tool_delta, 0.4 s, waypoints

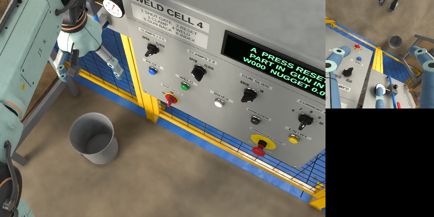R -194 661 426, 2 100 3, -87 0 50, 129, tips 0 -72 147, 63 36 147, -63 36 147. Camera 1941, -4 91 42, 100 5 0

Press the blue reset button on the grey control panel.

R491496545501474493474t500510499i486492499m514492499
